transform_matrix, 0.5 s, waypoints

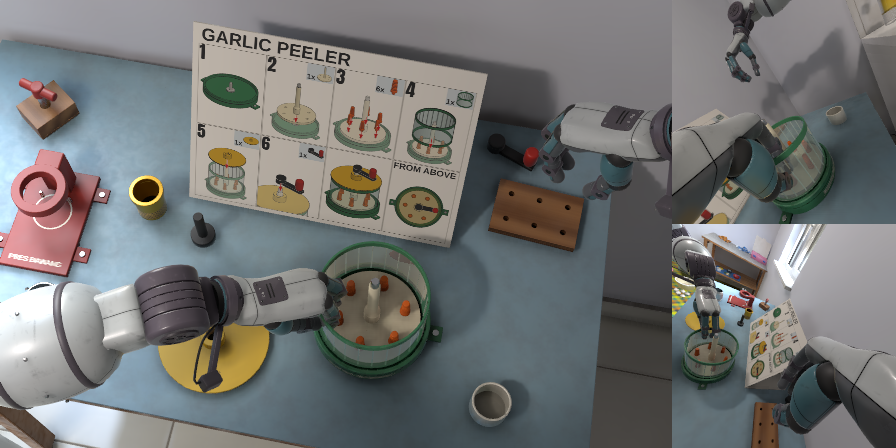R 646 -472 300, 0 1 -100, 51 86 0, 25, tips 21 36 153, 30 81 155, 6 81 154. L 482 -168 91, 16 -31 -94, -47 81 -35, 0, tips 21 -46 153, 30 -65 155, 6 -67 154. Camera 33 -260 1387, 42 7 -91, 16 -99 0
right matrix: -0.862 0.506 -0.004 0.646 0.506 0.862 0.008 -0.472 0.008 0.005 -1.000 0.300; gripper: 0.025; thumb: 0.021 0.036 0.153; index: 0.030 0.081 0.155; middle: 0.006 0.081 0.154
left matrix: -0.869 -0.470 0.156 0.482 -0.494 0.812 -0.309 -0.168 0.018 -0.346 -0.938 0.091; gripper: 0.000; thumb: 0.021 -0.046 0.153; index: 0.030 -0.065 0.155; middle: 0.006 -0.067 0.154

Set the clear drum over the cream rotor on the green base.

right matrix: -0.868 0.496 -0.004 0.646 0.496 0.868 0.007 -0.472 0.007 0.004 -1.000 0.300; thumb: 0.022 0.036 0.153; index: 0.030 0.081 0.154; middle: 0.006 0.081 0.155
left matrix: -0.882 -0.448 0.148 0.484 -0.471 0.824 -0.314 -0.168 0.019 -0.347 -0.938 0.089; gripper: 0.004; thumb: 0.021 -0.043 0.153; index: 0.031 -0.067 0.154; middle: 0.006 -0.069 0.155
